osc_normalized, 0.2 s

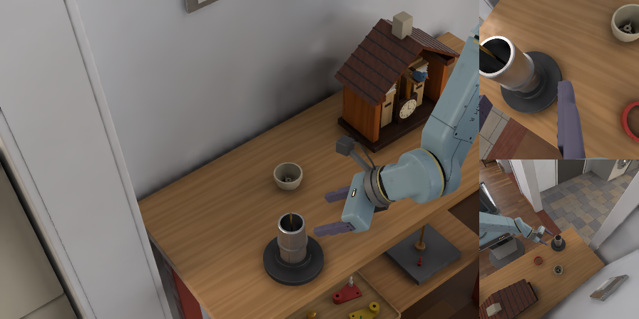R 481 380 120, 65 48 -58, 60 -80 0, 67. Camera -135 897 1080, 60 -34 -72, -56 -82 -9

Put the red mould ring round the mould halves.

[0.060, -0.262, -0.109, -0.013, 0.018, -0.001, -0.90]
